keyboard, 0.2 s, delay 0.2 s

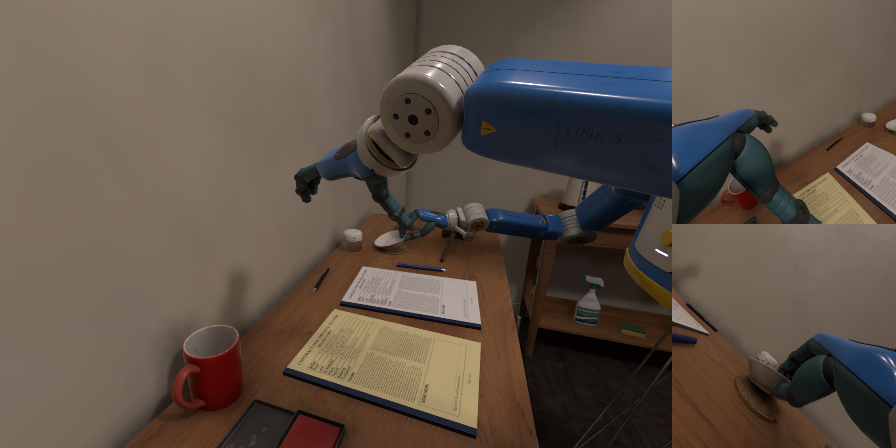R 218 358 1022, -72 69 7, -69 -72 6, 1, tips 15 38 124, 21 54 125, 4 56 124. L 27 125 469, 13 84 52, 85 17 -49, 96, tips 15 29 113, 21 -123 114, 4 -123 115. Base. Camera 406, 0 30 95, 100 0 0

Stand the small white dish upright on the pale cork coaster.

R> d2 f6 x1
